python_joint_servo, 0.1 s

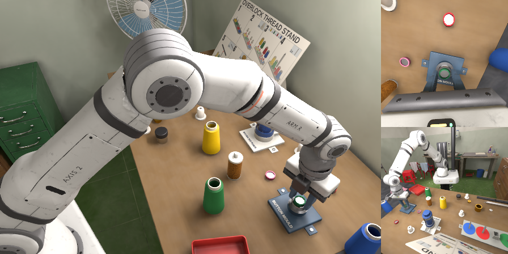R joints 25 44 86 1 50 -25, 618 -257 53, 0 1 -100, 0 -100 -1, 33. Torso joints 472. Camera 166 -416 701, 43 58 -69, 78 -62 -4
arm.servo_j([0.435, 0.769, 1.493, 0.011, 0.881, -0.439])
arm.gripper.move(0.033)
torso.move(0.472)

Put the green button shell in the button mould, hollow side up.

arm.servo_j([0.435, 0.766, 1.491, 0.011, 0.887, -0.438])
arm.gripper.move(0.039)
